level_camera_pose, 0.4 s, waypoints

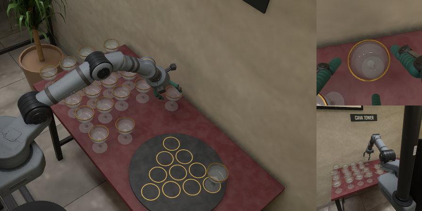R 157 1267 1235, 43 82 38, 88 -29 -37, 98. Base. Camera 1416, 6 75 66, 100 -8 0
R539817559543582538588471463098 B500500500

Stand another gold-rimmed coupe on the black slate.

R545828564543582538588471463102
